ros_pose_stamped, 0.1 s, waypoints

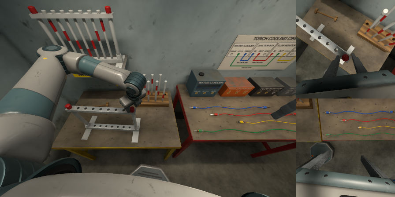R 411 -537 481, 0 0 -100, 0 -100 0, 128. L 461 161 328, 19 23 -95, 77 -64 0, 50. Base. Camera 131 10 828, 64 10 -76, 15 -99 0
right_pose: {position: {x: 0.4109, y: -0.5374, z: 0.4809}, orientation: {x: -1.000, y: 0.000, z: 0.001, w: 0.001}}
right_gripper: {position: 0.1280}
left_pose: {position: {x: 0.4609, y: 0.1613, z: 0.3284}, orientation: {x: -0.894, y: -0.422, z: -0.137, w: 0.064}}
left_gripper: {position: 0.0496}
base: {forward: 0.0000, left: 0.0000, turn_left: 0.000}

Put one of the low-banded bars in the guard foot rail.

right_pose: {position: {x: 0.4112, y: -0.5375, z: 0.4806}, orientation: {x: -1.000, y: 0.000, z: 0.000, w: 0.000}}
left_pose: {position: {x: 0.4713, y: 0.1539, z: 0.3728}, orientation: {x: -0.894, y: -0.423, z: -0.136, w: 0.064}}
left_gripper: {position: 0.0466}
base: {forward: 0.0001, left: -0.0005, turn_left: -0.001}
